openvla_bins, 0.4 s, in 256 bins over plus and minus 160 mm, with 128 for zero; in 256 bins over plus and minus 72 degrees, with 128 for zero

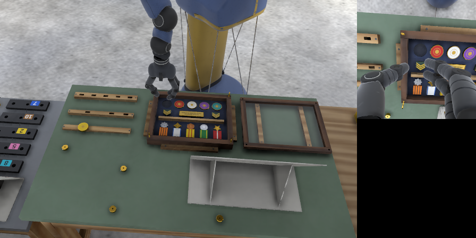R -67 -112 1348, 0 62 78, 100 6 -4, 33, tips 0 -28 177, 15 27 178, -15 27 178. Base. Camera 1094, 1 -63 -78

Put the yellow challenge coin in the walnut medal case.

55 145 112 128 128 128 55 128 128 128 128 128 128 128 128 128 128 128 128
